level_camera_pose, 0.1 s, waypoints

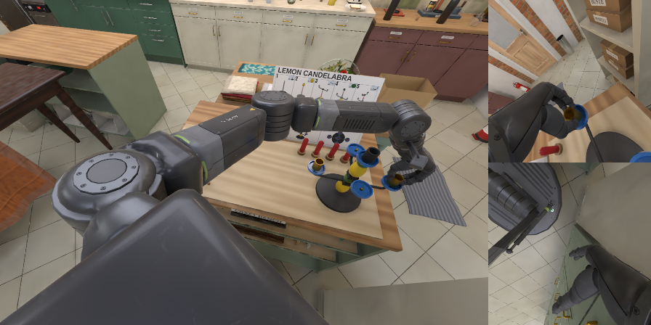R 246 718 -244, -47 49 -74, 42 86 30, 96, tips 15 -12 123, 24 105 124, 6 106 125, -10 40 66, -21 39 60. L 464 466 286, 0 100 0, -97 0 24, 18, tips 14 -27 124, 23 -61 125, 3 -60 124, -10 -43 56, -22 -42 51. Base. Head 44 53. Camera 1453, 0 80 60, 100 0 0
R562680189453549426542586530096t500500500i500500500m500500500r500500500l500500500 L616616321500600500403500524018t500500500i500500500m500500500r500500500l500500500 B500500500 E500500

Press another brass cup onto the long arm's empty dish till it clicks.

R562680189453548426542586530096i499500500l499500501 L616619322500600501403500524004t505465486i498517494m502517492l501501501 E496499
